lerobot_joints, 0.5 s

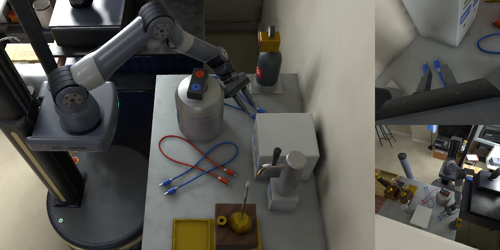R joints -25 69 67 -72 51 122, 676 108 830, 56 -55 -62, -70 -71 0, 31. Torso joints 519. Base. Camera 534 -818 2097, -6 55 -83, 100 4 -4
{"j1.pos": -25.1, "j2.pos": 69.1, "j3.pos": 66.8, "j4.pos": -72.2, "j5.pos": 50.6, "j6.pos": 122.2, "grip.pos": 29, "t1.pos": 519.1, "forward.pos": 0.0, "left.pos": 0.0, "turn_left.pos": 0.0}

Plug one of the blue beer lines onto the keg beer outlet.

{"j1.pos": -22.3, "j2.pos": 73.1, "j3.pos": 64.3, "j4.pos": -77.1, "j5.pos": 46.9, "j6.pos": 123.1, "grip.pos": 29, "t1.pos": 519.2, "forward.pos": 0.0, "left.pos": -0.2, "turn_left.pos": 0.0}
